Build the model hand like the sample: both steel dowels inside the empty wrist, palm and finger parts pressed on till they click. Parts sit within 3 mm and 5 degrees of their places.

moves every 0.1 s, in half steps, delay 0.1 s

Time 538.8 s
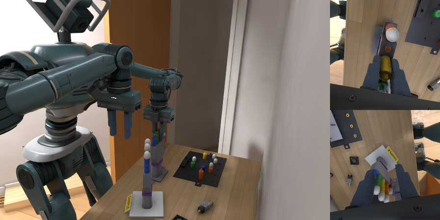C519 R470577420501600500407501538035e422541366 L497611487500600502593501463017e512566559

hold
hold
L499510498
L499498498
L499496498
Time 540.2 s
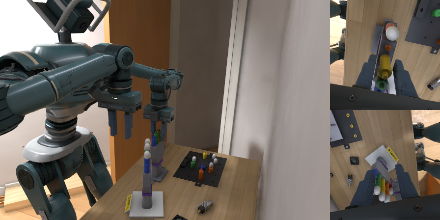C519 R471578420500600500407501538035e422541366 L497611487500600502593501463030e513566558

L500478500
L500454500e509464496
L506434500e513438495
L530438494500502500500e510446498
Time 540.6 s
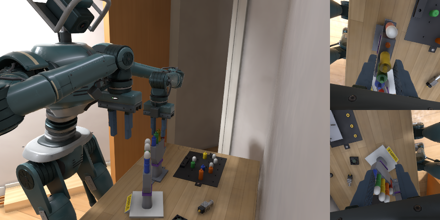C519 R471578420500600500407500538035e422541366 L497605487500600501593501463030e514562558

L557458487
L576498484
L581536481
L577560483
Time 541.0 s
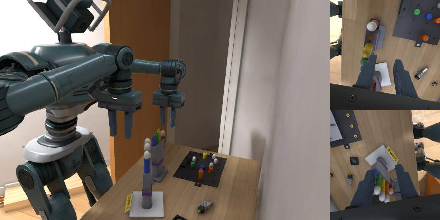C519 R471578420500600500407501538035e422541366 L508597485499600501593501463030e515555557

L574568484
L570572486
L567574485
L563580485499502498500
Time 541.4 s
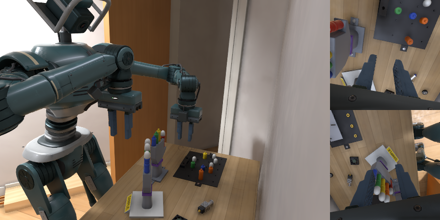C519 R471578420500600500407501538035e422541366 L525610481499600502593502463030e515560554

L557582487
L550578490
L540574492
L524556494
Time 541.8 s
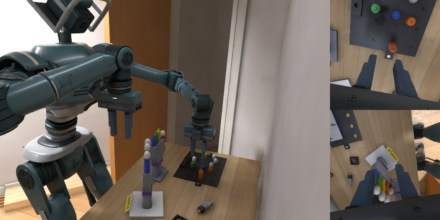C519 R471578420500600500407501538035e422541366 L537627479499600502592502462030e514567549

L509536496
L502518499
hold
hold
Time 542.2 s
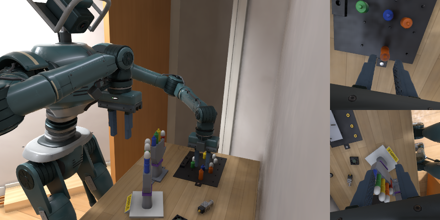C519 R471578420500600500407501538035e422541366 L540636478499600501592501462030e513570546

L500512500
L500528500
L500542500
L500550500
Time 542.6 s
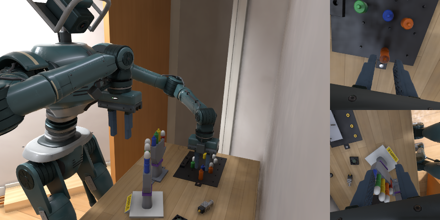C519 R471578420500600500407501538035e422541366 L540639478500600502592501462030e512572546

L501542502
L500526500
L499512498
hold
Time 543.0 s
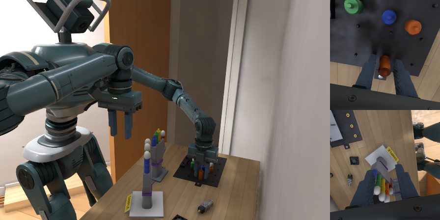C519 R471578420500600500407500538035e422541366 L541648479500600502592501462030e511576544

hold
L501500502501500502470
hold
hold
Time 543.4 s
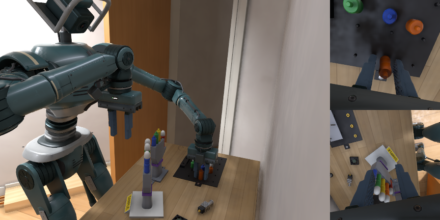C519 R471578420500600500407501538035e422541366 L540648479499600502592502462027e511576544

hold
hold
hold
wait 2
L500486500
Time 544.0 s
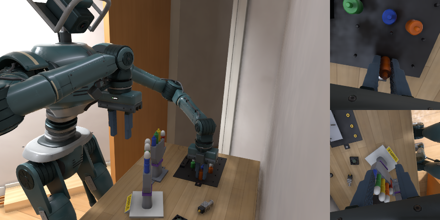C519 R471578420500600500407500538035e422541366 L540648479499600502592502462017e511576544

L498468501
L493442509
L486422519
L476412536
